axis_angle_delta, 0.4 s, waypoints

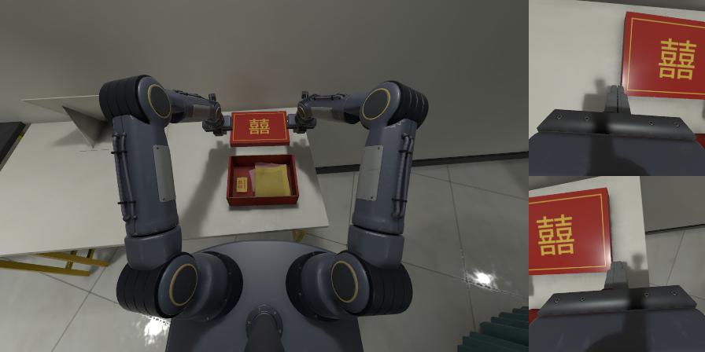R 673 -138 95, 40 7 -91, 6 -100 -5, 0. L 660 179 95, 41 -4 -91, 2 -100 5, 0. Base. Head 0 60. Camera 41 0 778, 50 0 -87, 0 -100 0

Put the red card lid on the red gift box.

right position: 5.7 -0.3 -2.8; rotation: 0.15 -0.99 0.07 6.0; gripper: 0.3
left position: 5.5 0.8 -2.7; rotation: -0.05 -1.00 -0.04 6.0; gripper: 0.5
base: 0.0 0.0 0.0
head: 0.0 -0.1
